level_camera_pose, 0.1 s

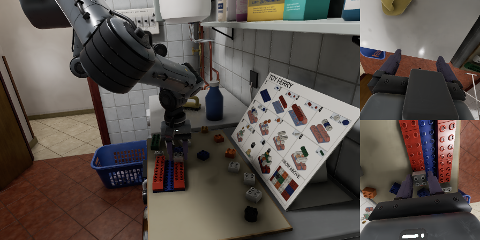R -35 420 657, 0 100 0, -100 0 -2, 39. L -110 337 1136, 0 100 0, 17 0 -98, 94. Base. Camera 474, -3 40 91, 100 7 0
R491605414500600500400500498039 L473584534500600500517500402094 B500500500

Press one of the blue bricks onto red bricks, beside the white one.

R491603414500600500400500498045
